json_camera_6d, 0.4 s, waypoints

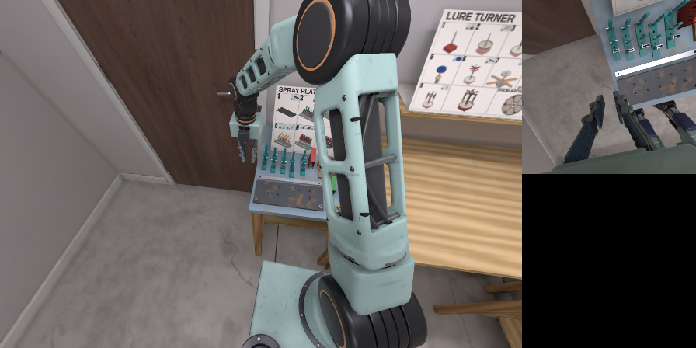R -47 -66 757, -1 59 81, 99 13 -9, 22. Base. Camera 741, 0 -59 -81
{"arm": {"position": [-0.047, -0.066, 0.757], "rotation": [0.153, -0.796, 0.586, 0.988, 0.127, -0.086], "gripper": 0.022}, "base": [0.000, 0.000, 0.000]}

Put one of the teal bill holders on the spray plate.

{"arm": {"position": [-0.003, -0.105, 0.832], "rotation": [0.144, -0.800, 0.582, 0.990, 0.119, -0.082], "gripper": 0.022}, "base": [0.000, 0.000, 0.000]}
